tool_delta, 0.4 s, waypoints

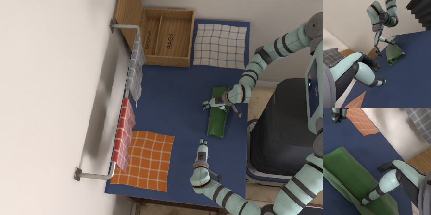R 131 1331 532, 0 100 0, -99 0 17, 81, tips 13 -11 103, 18 89 104, 3 89 105. L 67 1318 345, 2 88 47, -3 48 -88, 29, tips 13 -19 104, 18 -60 105, 3 -60 105. Base. Camera 1364, -8 92 38, 100 9 0

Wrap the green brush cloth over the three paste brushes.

R499484508500500500500t500500500i500500500m500500500 L500500500500500500499t500500500i500500500m500500500 B500500500
